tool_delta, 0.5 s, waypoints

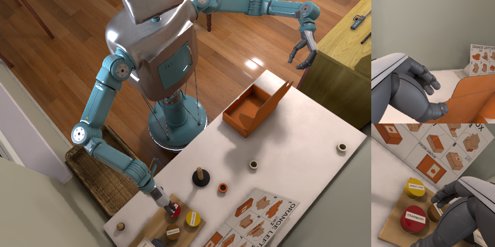R -200 1108 171, 3 100 -2, 61 -4 -79, 80, tips 15 -1 125, 21 94 126, 4 94 125. L 368 929 702, -64 56 -53, -63 0 77, 26, tips 15 -26 124, 21 -67 126, 4 -68 125. Base. Camera 2021, -10 90 43, 99 11 0

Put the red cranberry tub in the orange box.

R501530540504500501501t500500500i500500500m500499500 L500500500500500500501t500500500i500500500m500500500 B500500500
